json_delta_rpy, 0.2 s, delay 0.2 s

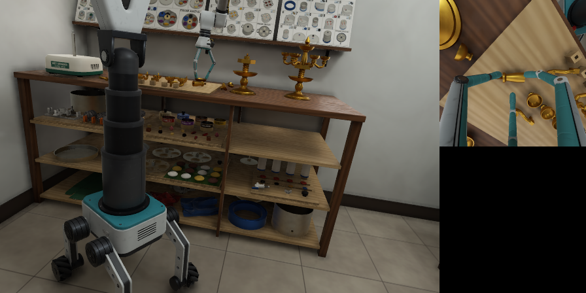R 199 -599 869, 2 6 -100, 69 73 6, 59, tips 0 -36 199, 31 18 200, -31 18 199. Base. Camera -877 544 1016, 58 -75 -33, -76 -64 10

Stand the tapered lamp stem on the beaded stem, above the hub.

{"arm": {"position": {"x": -0.1, "y": 0.6, "z": -16.0}, "rotation": {"roll": 0.0, "pitch": 0.0, "yaw": -0.1}}}
